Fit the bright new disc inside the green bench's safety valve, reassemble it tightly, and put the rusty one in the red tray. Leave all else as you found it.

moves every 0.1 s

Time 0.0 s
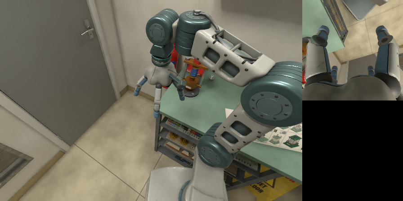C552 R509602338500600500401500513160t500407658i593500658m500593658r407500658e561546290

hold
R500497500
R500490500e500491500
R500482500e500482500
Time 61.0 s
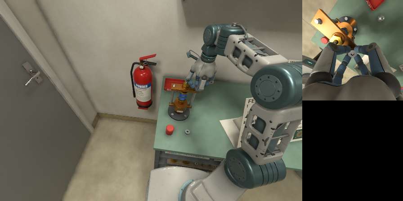C552 R560622371500600500600500500020t500480657i520500657m500519657r481500657e575552301

R500500500500440500500i479500488r523500488e503504500
R500500500500439500500m500478487r522500488
R500500500500439500500
R500500500500440500500t500513494i479500489m500479488r521500489
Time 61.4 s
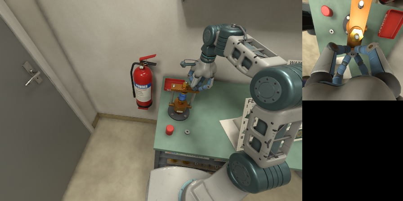C552 R560623371500600500562500578020t500480657i520500657m500519657r480500657e575553301

R500500500500440500500i480500489
R500500500500440500500
R500500500499440500500
R500500499500440500500
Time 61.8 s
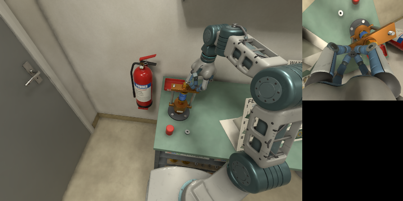C552 R560623371500600500478500597020t500480657i520500657m500519657r480500657e575553301

R500500499500440500500e501503499
R500500499500440500500
R500500500500440500500
R500500500500440500500
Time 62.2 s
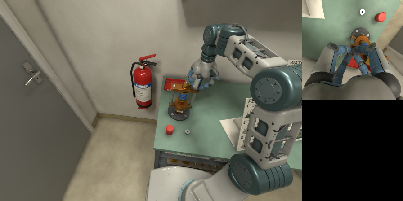C552 R560622371500600500416500554020t500480657i520500657m500519657r480500657e576554300

R500500500500439500500
R500500500500439499500
R500500500500441500500
R501500500500444500500
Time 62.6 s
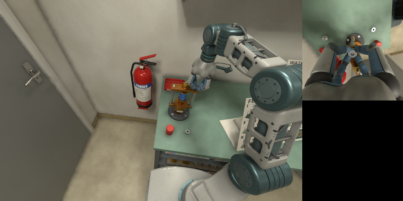C552 R560622371500600500410500457020t500480657i520500657m500519657r480500657e576554301

R501500500500451500500t500510495i485500492m500484492r516500492
R500499500500470500500t500503499i495500498m500494498r506500498
R500498500500493500500t500499500i501500500m500501500r499500500e501503499
R500497500501519500500t500497500i503500500m500503500r497500500
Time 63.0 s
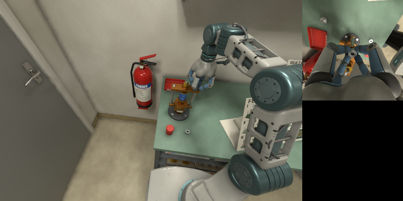C552 R560622371500600500437500422023t500479657i521500657m500521658r479500658e576554301

R500496499501540500500t500496499i504500499m500504499r496500499
R500497500500553500500
R500499500499558500500t500498500i502500500
R500500500499560500500i502500501m500502500r498500500
